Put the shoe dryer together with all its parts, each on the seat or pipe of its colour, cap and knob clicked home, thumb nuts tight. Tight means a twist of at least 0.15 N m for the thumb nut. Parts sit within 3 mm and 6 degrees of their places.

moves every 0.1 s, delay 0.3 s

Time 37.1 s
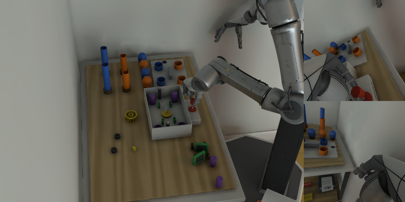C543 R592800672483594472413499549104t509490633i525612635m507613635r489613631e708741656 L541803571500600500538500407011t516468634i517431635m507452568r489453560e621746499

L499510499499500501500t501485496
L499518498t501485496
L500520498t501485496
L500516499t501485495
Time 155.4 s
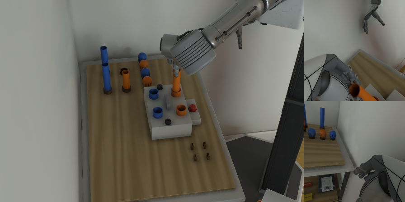C543 R592800672483594472413499549104t509490633i525612635m507613635r489613631e708741656 L523773582502600500490500400021t515468634i526430636m505431635r489454560e528678482

L501515498t500467486
L501516497t500467487
L501516497t500466487i497519493
L501515497t500466487m499514494
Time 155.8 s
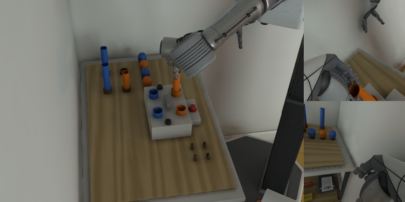C543 R592800672483594472413499549104t509490633i525612635m507613635r489613631e708740656 L523776583502600501490501401021t515469634i526431635m506431635r489454560e528680482

L501513498t500466486
Lt504465486i497518494m499515494
L501504497t504465486
L501503497t504465486
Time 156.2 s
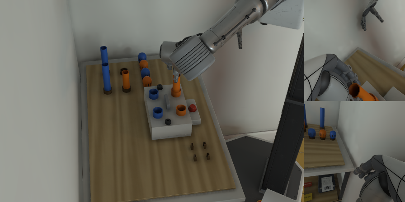C543 R592800672483594472413499549104t509490633i525612635m507613635r489613631e708741656 L523780583502600501490501401021t515469634i526431635m507432634r489454560e528683483

Lt504465486
Lt504465486
Lt504466486
Lt504467488
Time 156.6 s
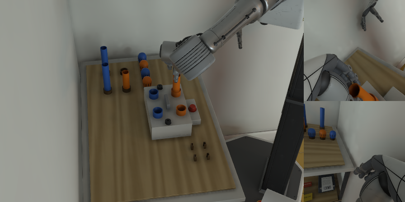C543 R592800672483594472413499549104t509490633i525612635m507613635r489613631e708741656 L523780583502600501490501401022t515469634i526431635m507431635r489454560e528683483

L501503498t501484496i499509498m500507498
L501502497t500499500i500499500m500500501
L501501497t500501500m500499500
hold
Li500500499m500499499
Lt500501500i500499500
L501493498t499505500i500495500m500495500r500500501
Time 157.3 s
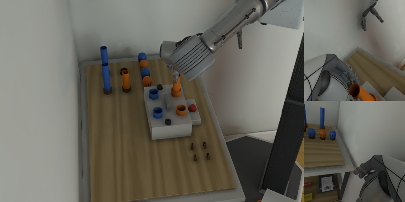C543 R592800672483594472413499549104t509490633i525612635m507613635r489613631e708741656 L523780583502600500490501401025t515471634i526429636m507430635r489454560e528683483

L501480498t499509500i499490500m500490500r500502505
L491474502501498500500t498509500i499489500m500487500r500501506
L475478507500494500500i500493500m500493500r500501506
L462487512500491500500i500498500r500501506
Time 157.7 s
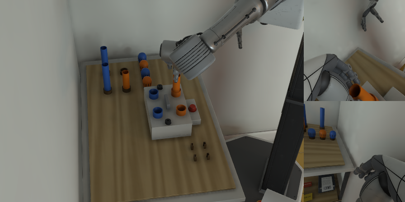C543 R592800672483594472413499549104t509490633i525612635m507613635r489613631e708741656 L523778582502600500490500400032t515474634i526426636m507426635r489454561e528682483

L454495515500490501500
L451501515500490501500r500501503
L451503515500490501500
L452504515500490501500
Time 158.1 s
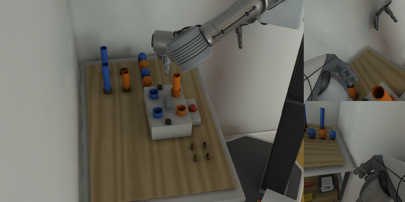C543 R592800672483594472413499549104t509490633i525612635m507613635r489613631e708741656 L511770586502600501500501400048t513481634i526417635m507417635r489456569e526676484

L453504515500490501500
L452505515500490501500e481510528
L452505515500490502500e482511529
L451505515500490502500e483511530
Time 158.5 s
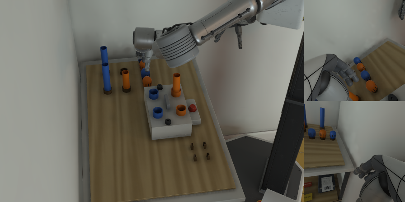C543 R592800672483594472413499549104t509490633i525612635m507613635r489613631e708741656 L490771594502600501515500401048t513481634i526417635m507417635r489457571e519680493

L452505514500490501500
L453505514500490501500
L455505514500490502500
L462505511500492502500
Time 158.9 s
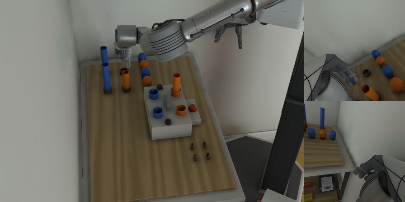C543 R592800672483594472413499549104t509490633i525612635m507613635r489613631e708740656 L468773601502600501529500404048t513481634i526417635m507417635r489457571e511683504

L470503508500493502500
L481502504
L492501501499498501500
hold
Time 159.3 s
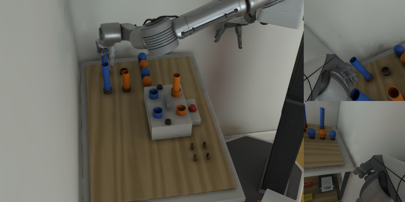C543 R592800672483594472413499549104t509490633i525612635m507613635r489613631e708740656 L450775607501600501541500409048t513481634i526417635m507417635r489457571e506687516

hold
L502502498m500499500
L501509498t501496500i500504500m500503500
L501516498t501495500i500505500m500504500
